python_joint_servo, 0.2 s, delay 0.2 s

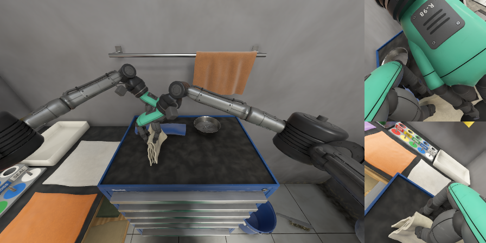R joints 79 18 -75 89 98 -64 -24, 416 123 248, -8 7 -99, -1 100 7, 5, tips 14 29 124, 22 49 125, 3 51 126, -13 48 122, -27 88 110. L joints 83 36 -73 74 108 -83 -52, 516 111 249, -8 8 -99, 2 100 8, 4, tips 14 -30 125, 19 -50 125, 5 -49 126, -13 -47 121, -28 -88 110. Torso joints 361. Base. Head 0 36. Camera 100 0 581, 79 0 -61, 0 -100 0
right.servo_j([1.387, 0.313, -1.314, 1.546, 1.714, -1.119, -0.415])
right.gripper.move(0.005)
right.move_thumb(0.014, 0.029, 0.124)
right.move_index(0.022, 0.049, 0.125)
right.move_middle(0.003, 0.051, 0.126)
right.move_ring(-0.013, 0.048, 0.122)
right.move_little(-0.027, 0.088, 0.110)
left.servo_j([1.440, 0.624, -1.268, 1.293, 1.889, -1.452, -0.909])
left.gripper.move(0.004)
left.move_thumb(0.014, -0.030, 0.125)
left.move_index(0.019, -0.050, 0.125)
left.move_middle(0.005, -0.049, 0.126)
left.move_ring(-0.013, -0.047, 0.121)
left.move_little(-0.028, -0.088, 0.110)
torso.move(0.361)
base.move(0.000, 0.000, 0.000)
head.move(-0.001, 0.629)

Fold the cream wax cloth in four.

right.servo_j([1.315, 0.284, -1.276, 1.538, 1.714, -1.011, -0.458])
right.gripper.move(0.000)
right.move_thumb(0.018, 0.056, 0.115)
right.move_index(0.019, 0.035, 0.119)
right.move_middle(0.004, 0.043, 0.122)
right.move_ring(-0.012, 0.047, 0.122)
right.move_little(-0.027, 0.089, 0.110)
left.servo_j([1.487, 0.640, -1.308, 1.302, 1.818, -1.531, -0.885])
left.gripper.move(0.000)
left.move_thumb(0.018, -0.058, 0.114)
left.move_index(0.020, -0.033, 0.119)
left.move_middle(0.005, -0.041, 0.121)
left.move_ring(-0.013, -0.048, 0.121)
left.move_little(-0.028, -0.089, 0.110)
head.move(-0.003, 0.629)
